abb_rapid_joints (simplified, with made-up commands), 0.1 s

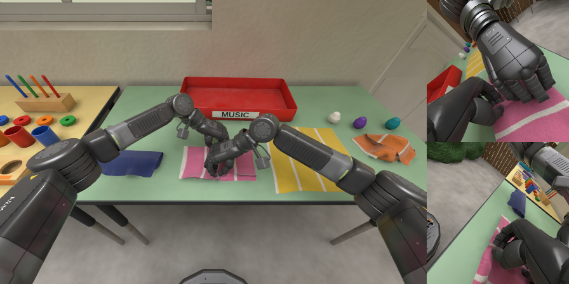R joints 66 31 -65 96 89 -67 -35, 455 -16 15, -5 7 -100, 0 100 7, 1, tips 16 42 122, 20 57 124, 4 59 124, -13 55 122, -28 57 109. L joints 79 18 -76 66 104 -63 -51, 553 -15 14, -5 -8 -100, -1 100 -8, 1, tips 16 -42 122, 21 -58 125, 4 -57 124, -13 -54 121, -27 -56 109. Torso joints 206. Base. Head 0 40. Camera 142 0 512, 68 0 -74, 0 -100 0
T_ROB_R: MoveAbsJ [66.3,30.9,-64.7,96.0,89.5,-66.7,-35.4], v10, fine, tool0;
T_ROB_R: g_MoveTo 1.4;
T_ROB_R: Set_thumb [16.0,41.7,121.7];
T_ROB_R: Set_index [20.4,57.5,124.2];
T_ROB_R: Set_middle [3.9,58.7,124.3];
T_ROB_R: Set_ring [-12.6,54.9,121.8];
T_ROB_R: Set_little [-27.9,57.0,109.4];
T_ROB_L: MoveAbsJ [79.2,18.1,-76.0,65.8,104.1,-63.4,-51.3], v10, fine, tool0;
T_ROB_L: g_MoveTo 0.6;
T_ROB_L: Set_thumb [15.9,-42.1,122.3];
T_ROB_L: Set_index [21.3,-58.3,124.7];
T_ROB_L: Set_middle [3.9,-57.2,124.1];
T_ROB_L: Set_ring [-12.8,-53.9,121.4];
T_ROB_L: Set_little [-27.5,-55.9,109.1];
Set_torso [206.2];
Set_base [0.0,0.0,0.0];
Set_head [0.0,40.0];

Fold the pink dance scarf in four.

T_ROB_R: MoveAbsJ [66.4,30.9,-64.7,96.1,89.5,-66.8,-35.2], v10, fine, tool0;
T_ROB_R: g_MoveTo 0.0;
T_ROB_R: Set_thumb [15.9,46.8,119.9];
T_ROB_R: Set_index [21.0,53.4,123.1];
T_ROB_R: Set_middle [3.9,55.4,123.2];
T_ROB_R: Set_ring [-12.5,55.2,121.7];
T_ROB_R: Set_little [-27.9,56.0,109.4];
T_ROB_L: MoveAbsJ [79.3,18.1,-76.1,65.8,104.1,-63.5,-51.2], v10, fine, tool0;
T_ROB_L: g_MoveTo 0.0;
T_ROB_L: Set_thumb [15.9,-48.8,119.9];
T_ROB_L: Set_index [20.7,-52.7,122.8];
T_ROB_L: Set_middle [4.0,-55.4,123.2];
T_ROB_L: Set_ring [-12.8,-53.6,121.4];
T_ROB_L: Set_little [-27.4,-55.7,109.1];
Set_base [0.0,0.2,0.0];
